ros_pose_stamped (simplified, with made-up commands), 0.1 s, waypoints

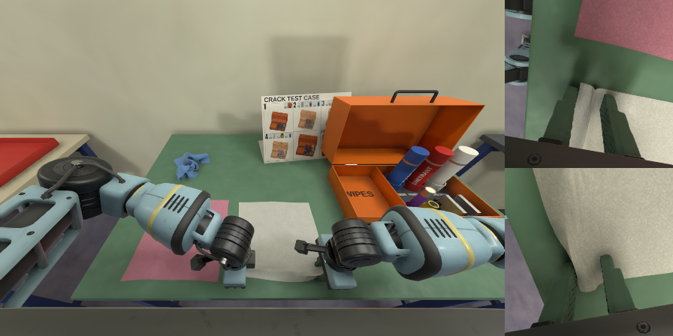R 286 -192 13, 3 2 -100, 100 1 3, 25. L 288 39 13, 1 0 -100, 100 -1 1, 25. Base. Head 0 44. Camera 147 0 550, 72 0 -69, 0 -100 0
right_pose: {position: {x: 0.2862, y: -0.1924, z: 0.0129}, orientation: {x: 0.703, y: 0.711, z: 0.015, w: 0.003}}
right_gripper: {position: 0.0253}
left_pose: {position: {x: 0.2876, y: 0.0393, z: 0.0130}, orientation: {x: 0.710, y: 0.704, z: 0.005, w: 0.002}}
left_gripper: {position: 0.0255}
base: {forward: 0.0000, left: 0.0000, turn_left: 0.000}
head: {pan: 0.001, tilt: 0.769}

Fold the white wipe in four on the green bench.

right_pose: {position: {x: 0.2857, y: -0.1924, z: 0.0099}, orientation: {x: 0.704, y: 0.710, z: 0.016, w: 0.000}}
right_gripper: {position: 0.0251}
left_pose: {position: {x: 0.2872, y: 0.0397, z: 0.0109}, orientation: {x: 0.712, y: 0.702, z: 0.002, w: -0.002}}
left_gripper: {position: 0.0225}
base: {forward: -0.0001, left: 0.0000, turn_left: 0.000}
head: {pan: 0.001, tilt: 0.770}
